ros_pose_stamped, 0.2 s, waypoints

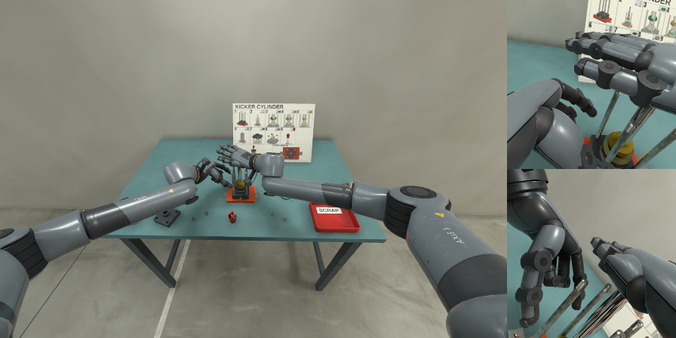R 682 78 136, 31 31 -90, 64 63 44, 28, tips 58 103 74, 33 142 97, 6 153 101, -22 144 97. L 657 106 108, 7 -71 -70, -97 -20 11, 42, tips 17 -6 124, 27 -86 125, 6 -44 74, -13 -40 66. Base. Head 0 42. Camera 129 -1 634, 75 0 -67, 0 -100 0
right_pose: {position: {x: 0.6818, y: 0.0778, z: 0.1358}, orientation: {x: 0.377, y: 0.898, z: 0.210, w: 0.087}}
right_gripper: {position: 0.0278}
right_thumb: {thumb_x: 0.0578, thumb_y: 0.1034, thumb_z: 0.0738}
right_index: {index_x: 0.0333, index_y: 0.1423, index_z: 0.0969}
right_middle: {middle_x: 0.0056, middle_y: 0.1531, middle_z: 0.1015}
right_ring: {ring_x: -0.0218, ring_y: 0.1440, ring_z: 0.0973}
left_pose: {position: {x: 0.6571, y: 0.1058, z: 0.1080}, orientation: {x: 0.728, y: -0.564, z: 0.266, w: 0.285}}
left_gripper: {position: 0.0421}
left_thumb: {thumb_x: 0.0173, thumb_y: -0.0063, thumb_z: 0.1239}
left_index: {index_x: 0.0271, index_y: -0.0860, index_z: 0.1251}
left_middle: {middle_x: 0.0056, middle_y: -0.0438, middle_z: 0.0738}
left_ring: {ring_x: -0.0131, ring_y: -0.0400, ring_z: 0.0658}
base: {forward: 0.0000, left: 0.0000, turn_left: 0.000}
head: {pan: 0.001, tilt: 0.733}

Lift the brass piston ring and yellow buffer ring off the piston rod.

right_pose: {position: {x: 0.6829, y: 0.0783, z: 0.1168}, orientation: {x: 0.377, y: 0.897, z: 0.215, w: 0.088}}
right_gripper: {position: 0.0282}
right_thumb: {thumb_x: 0.0579, thumb_y: 0.1034, thumb_z: 0.0738}
right_index: {index_x: 0.0333, index_y: 0.1424, index_z: 0.0968}
right_middle: {middle_x: 0.0056, middle_y: 0.1533, middle_z: 0.1011}
right_ring: {ring_x: -0.0221, ring_y: 0.1441, ring_z: 0.0972}
left_pose: {position: {x: 0.6600, y: 0.1061, z: 0.1066}, orientation: {x: 0.728, y: -0.564, z: 0.265, w: 0.286}}
left_gripper: {position: 0.0416}
left_thumb: {thumb_x: 0.0168, thumb_y: -0.0060, thumb_z: 0.1239}
left_index: {index_x: 0.0271, index_y: -0.0876, index_z: 0.1251}
left_middle: {middle_x: 0.0056, middle_y: -0.0437, middle_z: 0.0745}
left_ring: {ring_x: -0.0131, ring_y: -0.0400, ring_z: 0.0669}
head: {pan: 0.002, tilt: 0.733}
